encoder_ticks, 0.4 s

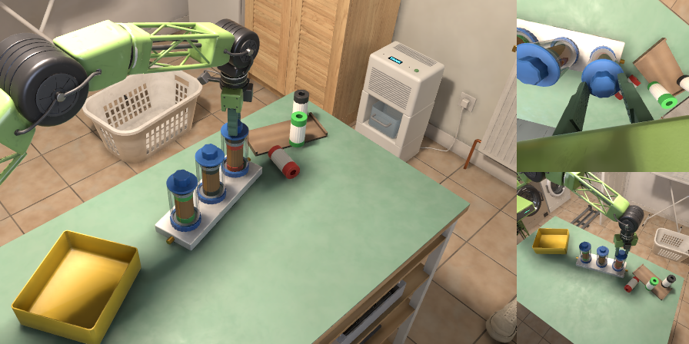R joints -4 55 55 0 70 53, 1098 68 184, 0 0 -100, 75 66 0, 48. Torso joints 658. Base. Camera 409 -748 1054, 50 52 -69, 74 -67 3
2005,2671,2675,2047,2843,2646,48,658,0,0,2048

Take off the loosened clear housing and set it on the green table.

2005,2672,2674,2046,2845,3077,48,658,0,0,2048
